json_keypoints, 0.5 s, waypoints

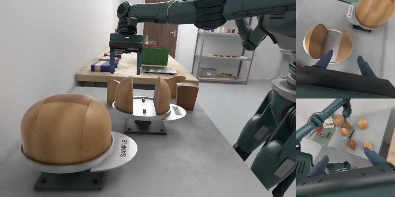R 299 -202 373, 30 77 -56, 77 -54 -34, 110. L 594 231 180, -15 46 -87, 95 30 -1, 76. Base. Camera 366 857 326, 21 -92 -34, -97 -25 7
{"right": {"points": [262.6, -294.3, 440.2, 248.7, -166.3, 394.9, 348.7, -236.9, 351.2]}, "left": {"points": [611.9, 175.8, 285.4, 639.5, 245.6, 180.1, 547.7, 216.4, 180.8]}, "base": [0.0, 0.0, 0.000]}

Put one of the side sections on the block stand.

{"right": {"points": [262.6, -294.2, 440.3, 248.7, -166.2, 395.0, 348.7, -236.8, 351.3]}, "left": {"points": [602.1, 153.8, 309.6, 648.5, 214.2, 205.1, 552.2, 212.4, 205.7]}, "base": [-0.1, -0.1, 0.000]}
